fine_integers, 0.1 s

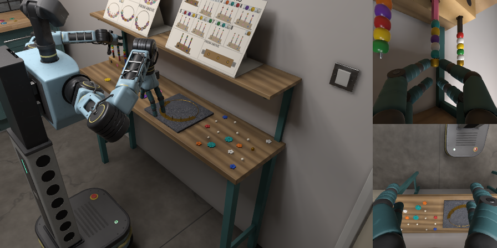R 251 -350 1072, 0 0 -100, 0 100 0, 112, tips 19 -66 131, 19 66 131, -19 66 131, -19 -66 131. L 635 487 977, 72 52 -47, -59 81 0, 11, tips 18 13 131, 19 -14 132, -19 -11 131, -19 11 131. Base. Camera -330 -1190 1706, 55 60 -58, 74 -67 1
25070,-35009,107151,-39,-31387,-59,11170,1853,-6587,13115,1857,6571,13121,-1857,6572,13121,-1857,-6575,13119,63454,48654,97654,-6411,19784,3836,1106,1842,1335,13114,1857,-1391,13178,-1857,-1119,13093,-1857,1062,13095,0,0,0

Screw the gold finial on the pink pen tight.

25063,-35011,107153,-39,-31385,-56,11170,1852,-6583,13117,1857,6567,13123,-1857,6567,13123,-1857,-6567,13123,63439,48671,97620,-6414,19800,3850,0,1842,800,12857,1857,-132,12671,-1857,-225,12689,-1857,165,12692,6,7,0
